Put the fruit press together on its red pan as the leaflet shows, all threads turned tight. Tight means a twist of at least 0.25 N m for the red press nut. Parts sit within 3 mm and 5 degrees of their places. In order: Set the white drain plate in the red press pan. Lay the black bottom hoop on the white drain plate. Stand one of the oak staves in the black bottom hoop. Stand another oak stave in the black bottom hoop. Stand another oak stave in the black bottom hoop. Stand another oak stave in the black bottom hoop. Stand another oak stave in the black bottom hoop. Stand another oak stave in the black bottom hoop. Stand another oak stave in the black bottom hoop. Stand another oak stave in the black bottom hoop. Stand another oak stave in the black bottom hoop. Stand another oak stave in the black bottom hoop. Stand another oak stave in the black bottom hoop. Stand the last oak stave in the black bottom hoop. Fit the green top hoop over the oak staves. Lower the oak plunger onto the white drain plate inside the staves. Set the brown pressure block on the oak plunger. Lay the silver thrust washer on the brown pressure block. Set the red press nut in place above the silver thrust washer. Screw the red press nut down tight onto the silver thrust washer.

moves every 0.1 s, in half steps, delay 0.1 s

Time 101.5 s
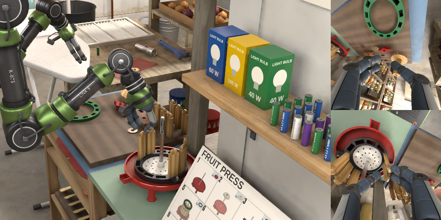C527 R487692595506596527423487562021t500480645i512519647m488519646e399681567 L428685720550584480500524597022t500520645i512481647m488481647e348681664

R487482365517538496500 L611502428505536494500
R489484366517540496500 L611502428507536495500
R489484366517540496500 L611502428507536495500
R489484366517540496500 L611502428507536495500
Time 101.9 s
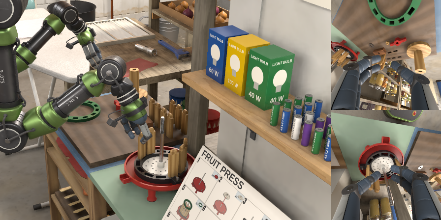C527 R485689573515593535438481577022t500480645i512519647m488519646e394681567 L447686707547584472521520596022t500520645i512481647m488481647e355681669

R489484366517540496500 L613502430507536495500
R487484368517542496500 L611502428507536495500
R488484379517538496500 L611502428507538495500
R490486396514532496500 L611502428507538495500
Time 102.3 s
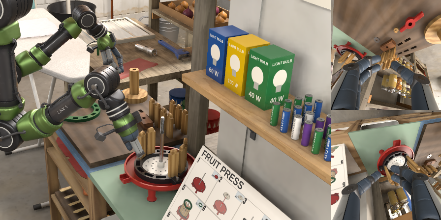C527 R484686550526588540458474587022t500480645i512519647m488519646e396681568 L466687695542584466542516590022t500520645i512481647m488481647e367679672

R493490424510524498500 L610502430507536495500
R494494451506516499500 L610502430505536494500
R496496473 L610502430505536494500
R496496486500504500500 L609508431507536495500
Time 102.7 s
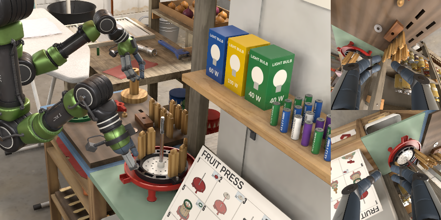C527 R483685537533585541469469590022t500480645i512519647m488519646e399681567 L485688682536585460561511579022t500520645i512481647m488481647e381675673

L602524436507538495500
R497498497 L588546443507540495500
L560574462507540495500
L534596481507538495500
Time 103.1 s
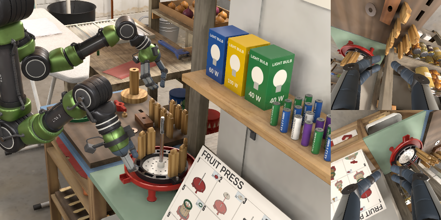C527 R483685536533585540471469590022t500480645i512519647m488519646e399681567 L502693671528586456577507563022t500520645i512481647m488481647e393670672

L511602496505530494500
L500594503504522495500
L496580505
L496568502
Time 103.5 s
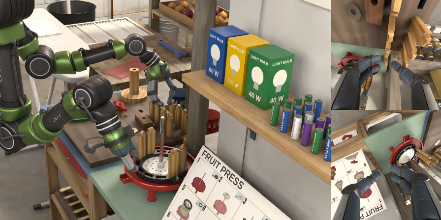C527 R483684536533585540470469590022t500480645i512519647m488519646e399681567 L505709669521586455587504548022t500520645i512481647m488481647e393670673

L496552502
L497536500
L499520502
L499512502
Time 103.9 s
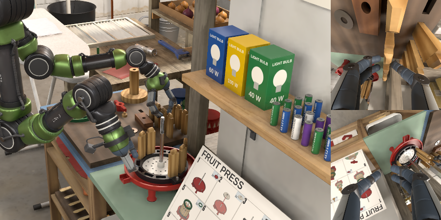C527 R483685536533585540470469590022t500480645i512519647m488519646e399681567 L505718670521587455588503548022t500520645i512481647m488481647e392671673

hold
hold
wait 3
L496498502
R496498502 L495498503
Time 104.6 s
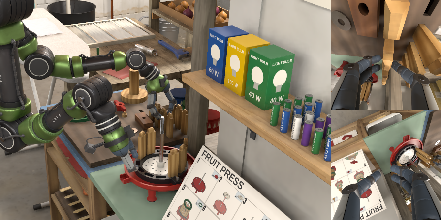C527 R483685536533585540470469590022t500480645i512519647m488519646e399681567 L505719670522587455588503548022t500520645i512481647m488481647e392671673

hold
hold
hold
L497498503t500496500i500504500m500504500
L499496504t500495500i500505500m500505500
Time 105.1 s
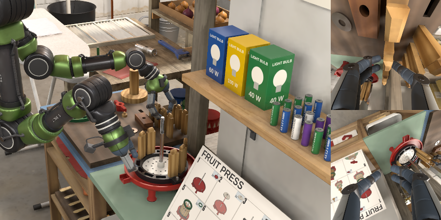C527 R483684536533585540470469590022t500480645i512519647m488519646e399681567 L505719670522587455588503548022t500520645i512481647m488481647e392671673

Lt500495500i500505500m500505500
L499494502t500495500i500505500m500505500
Lt500493497i500506498m500506498
L497490500t500498500i500503500m500503500
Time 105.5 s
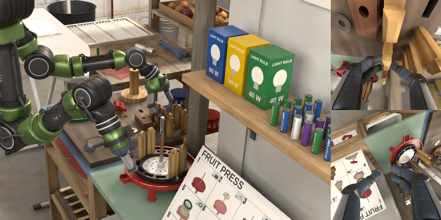C527 R483685536533585540470469590022t500480645i512519647m488519646e399681567 L505719671522587455588503548010t500514646i512487647m488487647e392671673

L497472500t500494497i500505498m500505498
L497448500t500487495i500510496m500510496
L499418502500492500500t500483492i500513494m500512494
L497394500500484500500t500486493i500511495m500511495
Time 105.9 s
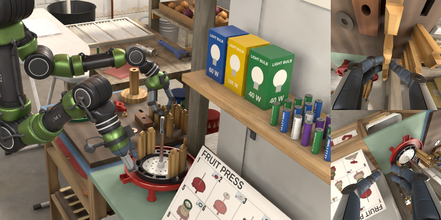C527 R483685536533585540470469590022t500480645i512519647m488519646e399681567 L505714671522587455588503548007t500512645i512488646m488488646e392671673

L496374499499478502500t500487494
L494366492499474502500m500511496
L489370473499472502500t500486494i500512495m500512495
L482384446499468502500
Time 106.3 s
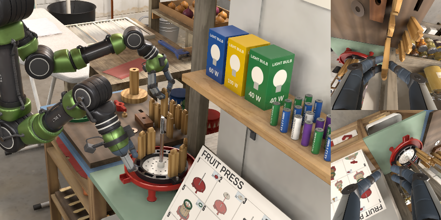C527 R483684536533585540470469590022t500480645i512519647m488519646e399681567 L505693670527587458581504559007t500512644i512488646m488488646e394670672

L472412415499468502500
L465440388498470499500
L461466372498472499500
L459480368499472502500
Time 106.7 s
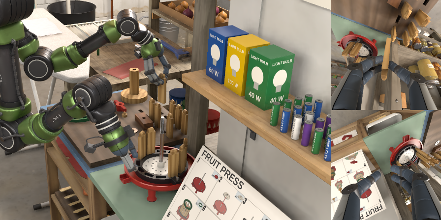C527 R483685536533585540470469590022t500480645i512519647m488519646e399681567 L501678655534586463568504573007t500512644i512488646m488488646e393671664

L459486368499472502500
L459486368499474502500
L460488366499476502500
L462486364499478502500
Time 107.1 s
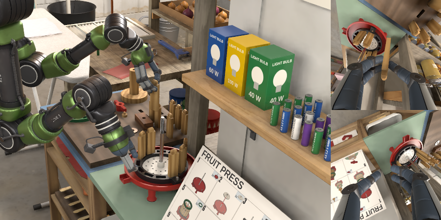C527 R483685536533585540471469590022t500480645i512519647m488519646e399681567 L494676633540586469555505583007t500512644i512488646m488488646e391671654

L463490363499478502500
L467492364499478502500
L473500363499476502500
R497498503 L483504364497472500500
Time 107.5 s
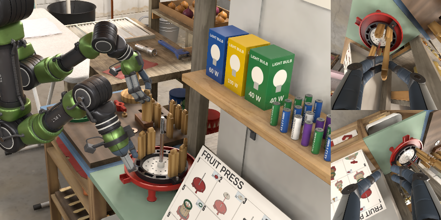C527 R483685536533585540470469590022t500480645i512519647m488519646e399681567 L489675609543586474543505590007t500512644i512488646m488488646e392668642

L500516368497468500500
L520528382497464500500
L543544404499468502500
L559556429500472500500
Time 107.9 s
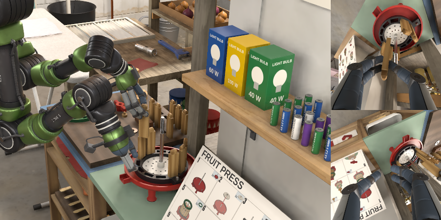C527 R483684536533585540470469590022t500480645i512519647m488519646e399681567 L490678587547586482525506597007t500512644i512488646m488488646e397659629

L562564450500476500500
L556568463497478500500
L536572478497482500500
L516572490497484500500
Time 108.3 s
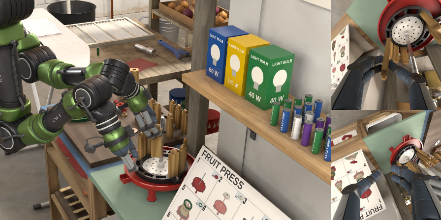C527 R483685536533585540471469590022t500480645i512519647m488519646e399681567 L500689578549587489511506599007t500512644i512488646m488488646e405648621

L503560500
L499544502
L499526502
L496514502
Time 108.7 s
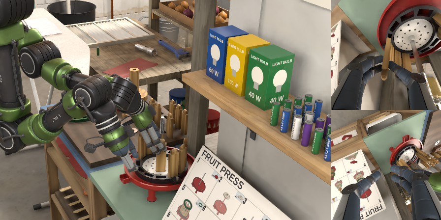C527 R483684536533585540470469590022t500480645i512519647m488519646e399681567 L502699577549587491505507600007t500512644i512488646m488488646e407646620

hold
L496500502
R497498500
hold
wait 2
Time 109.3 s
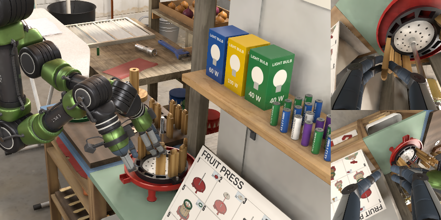C527 R483685536533585540470469590022t500480645i512519647m488519646e399681567 L502701577549587491505507600007t500512644i512488646m488488646e407646620

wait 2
L499502502501500498500i500513494m500513494
L499508502503500497500
L499512502
L497514503
L499514502
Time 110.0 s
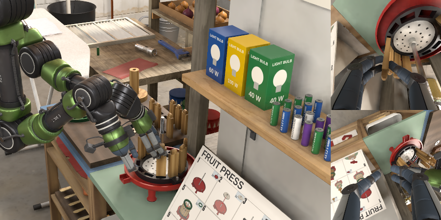C527 R483685536533585540470469590022t500480645i512519647m488519646e399681567 L502703577550586492505506600007t500512644i512488646m488488646e407646619

L496518502m500513495
L497522500
L496524502i500513495
L497518500
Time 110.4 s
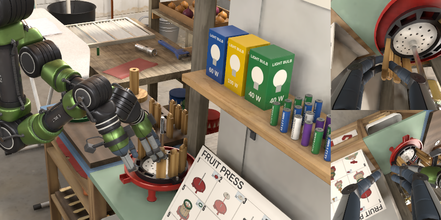C527 R483685536533585540470469590022t500480645i512519647m488519646e399681567 L502707578550586492505506600007t500512644i512488646m488488646e407645619

L497512500
hold
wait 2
L496498502t500490496i500510496m500510496
Lt500497499i500503499m500503499
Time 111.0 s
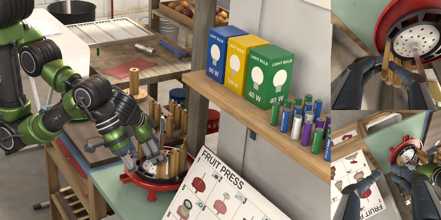C527 R483685536533585540470469590022t500480645i512519647m488519646e399681567 L502708577550586492505506600007t500512644i512488646m488488646e407645619

L497496503t500501500i500499500m500499500
L497490503t500502500i500498500m500498500
L497468503t500503500i500497500m500497500
L497438500t500504500i500496500m500496500
L497406500502504501500
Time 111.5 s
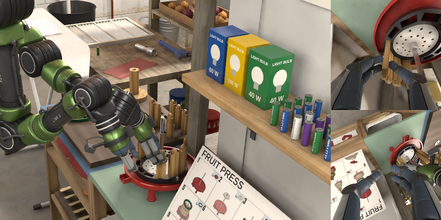C527 R483685536533585540470469590022t500480645i512519647m488519646e399681567 L502705578550586492505506600013t500515645i512485646m488485646e407646619

L497384500503510503500t500503500i500497500m500497500
L497370503503516505500t500502500i500498500
L500368510505522507500t500502500
L500380534506526508500m500499500
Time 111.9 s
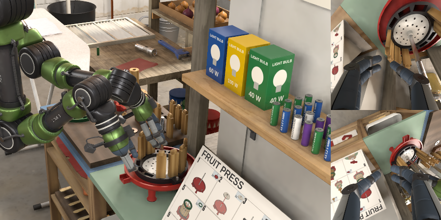C527 R483684536533585540470469590022t500480645i512519647m488519646e399681567 L502686578548587490511505599020t500519645i512482646m488482646e407646620

L503400562506530508500i500499500
L503436593506530508500
L505466616506528508500
L504494630506526508500
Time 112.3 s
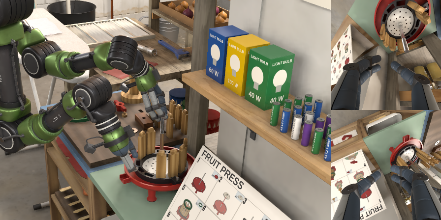C527 R483685536533585541470469590022t500480645i512519647m488519646e399681567 L503671588542590486528502596021t500520645i512481646m488481646e408651627

L506504634505526507500
L507510633505524507500
L507510633505522507500
L508510631506520505500
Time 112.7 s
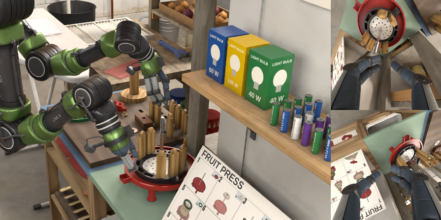C527 R483684536533585540470469590022t500480645i512519647m488519646e399681567 L504671611535592482542501591022t500520645i512481646m488481646e407657640

L513508632506520505500
L518508632506520505500
L524506631505522507500
L532504628505526507500
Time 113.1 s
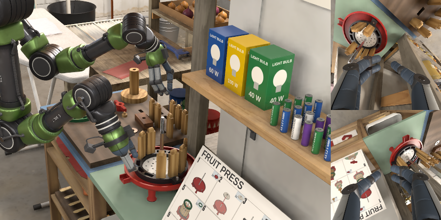C527 R483684536533585540470469590022t500480645i512519647m488519646e399681567 L507673633529594482553500585022t500520645i512481646m488481646e407660651

L542500625506528508500
L555500618506530508500
L566504612506530508500
L568530597506532508500
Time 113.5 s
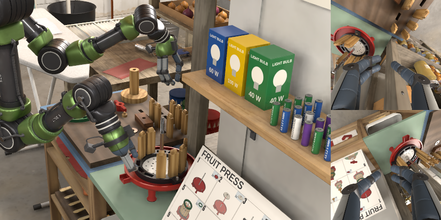C527 R483684536533585540470469590022t500480645i512519647m488519646e399681567 L515674654521596481566500575022t500520645i512481646m488481646e414655661

L560558581506532508500
L539592553506530508500
L520612529506528508500
L505626509506526505500
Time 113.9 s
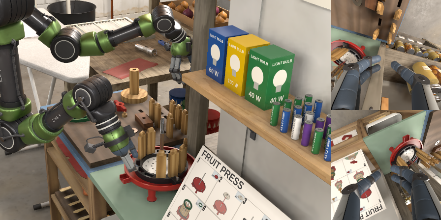C527 R483685536533585540470469590022t500480645i512519647m488519646e399681567 L525685667512597481579502561022t500520645i512481646m488481646e420650667

L499626502506524505500
L496614499505518504500
L496596499503512503500
L497578500
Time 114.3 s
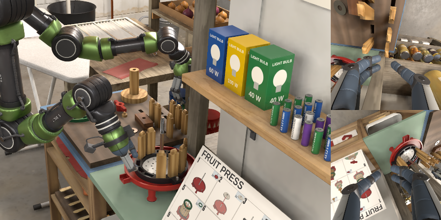C527 R483684536533585540470469590022t500480645i512519647m488519646e399681567 L525705668506598483587504550022t500520645i512481646m488481646e420650667

L497564500
L497548500
L497534500
L497520500
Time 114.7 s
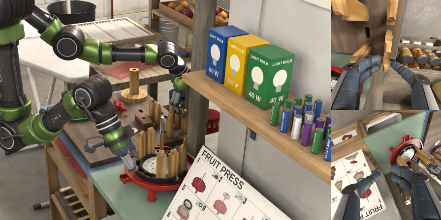C527 R483685536533585540470469590022t500480645i512519647m488519646e399681567 L525717668505598483587504549022t500520645i512481646m488481646e421649667

L497512500
hold
hold
hold
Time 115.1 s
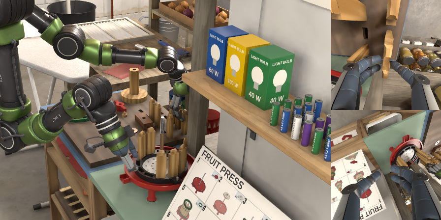C527 R483685536533585540470469590022t500480645i512519647m488519646e399681567 L525719668506598483587503549022t500520645i512481646m488481646e421649667

L496496502t500497500i500504500m500504500
hold
L496496502t500497500i500505500m500504500
L497494503t500497501i500505500m500504500
Lt500497501i500504500m500504500
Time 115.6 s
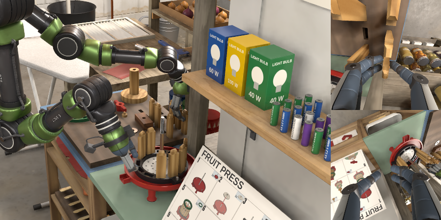C527 R483685536533585540470469590022t500480645i512519647m488519646e399681567 L525719668506598483587503549014t500516645i512486646m488486646e421649667

L497490500t500496500
L497472500t500493497i500506498m500505498
L497448500t500486493i500512495m500511495
L497418500500498500500t500483492i500514494m500514494
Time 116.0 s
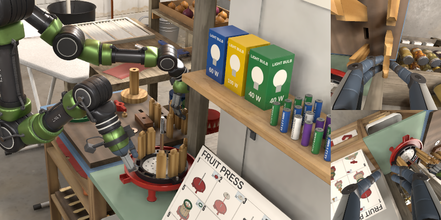C527 R483685536533585540470469590022t500480645i512519647m488519646e399681567 L525715668506598483587503549008t500513645i512488646m488488646e420650667

L496394499500494500500t500485493m500513495
L491378495499490502500
L485370487499486502500
L464380468499484502500
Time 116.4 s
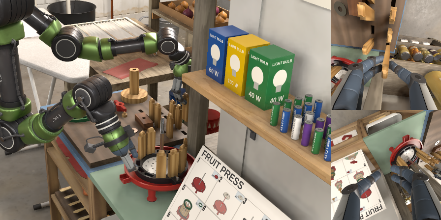C527 R483684536533585540470469590022t500480645i512519647m488519646e399681567 L524696667506598483585504553007t500512644i512489646m488489646e420650667

L444396446499484502500
L425422425499486502500
L415440412499486502500
L410454402499488502500t500487494
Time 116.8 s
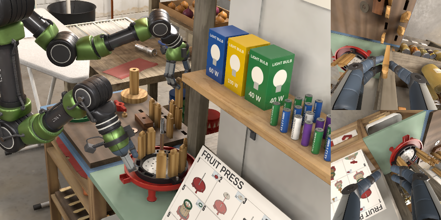C527 R483685536533585540470469590022t500480645i512519647m488519646e399681567 L514681656508598483580504560007t500512644i512489646m488489646e415655661

L409460399499488502500
L416464394500488503500
L424468388499486504500
L436470380499486504500
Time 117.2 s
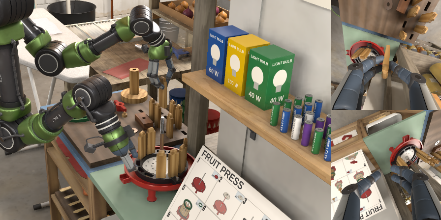C527 R483684536533585540470469590022t500480645i512519647m488519646e399681567 L500674638508598484575505566007t500512644i512489646m488489646e408660653

L447472373499486502500
L461476369499486502500
L473480366499486502500
L486484364499486502500
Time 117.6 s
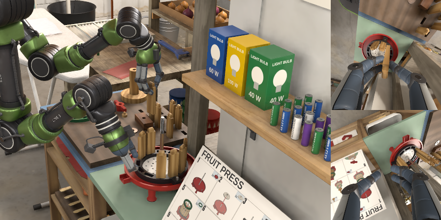C527 R483685536533585540470469590022t500480645i512519647m488519646e399681567 L493670616509598484569506573007t500512644i512489646m488489646e407658642

L496488364499486502500
L501496364499486502500
L503508368499486502500
L502538385497486500500
